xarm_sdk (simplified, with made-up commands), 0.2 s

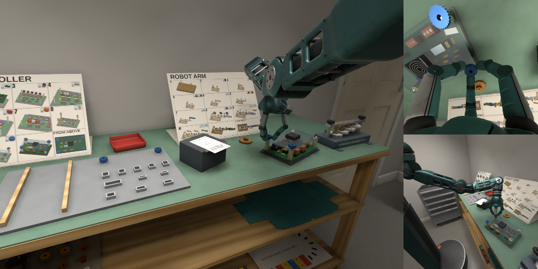R 554 -281 73, 0 0 -100, 69 72 0, 24, tips 0 -20 153, 18 10 153, -17 10 153. Base. Camera -7 290 365, 83 -43 -36, -45 -89 3
arm.set_servo_cartesian([554.2, -281.4, 73.3, -179.9, 0.0, 136.4])
arm.set_gripper_position(136)
arm.move_thumb(0.0, -19.7, 152.6)
arm.move_index(17.7, 10.2, 152.7)
arm.move_middle(-17.4, 10.0, 153.3)
base.move(0.0, 0.0, 0.0)

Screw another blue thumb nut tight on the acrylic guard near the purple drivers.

arm.set_servo_cartesian([555.1, -280.8, 73.0, -180.1, 0.0, 153.0])
arm.set_gripper_position(153)
arm.move_thumb(0.0, -21.1, 152.0)
arm.move_index(18.8, 11.0, 152.1)
arm.move_middle(-18.3, 11.0, 152.2)
